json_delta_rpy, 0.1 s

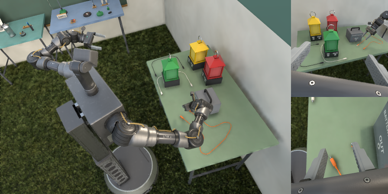R 600 -135 142, 13 61 -78, 97 -23 -1, 49. L 314 505 516, 72 -63 -29, -68 -72 -13, 110. Base. Camera 12 -708 1374, 25 54 -80, 82 -56 -13

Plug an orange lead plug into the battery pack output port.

{"right": {"position": {"x": 5.2, "y": -1.4, "z": -15.6}, "rotation": {"roll": -0.3, "pitch": -0.1, "yaw": -0.4}}}
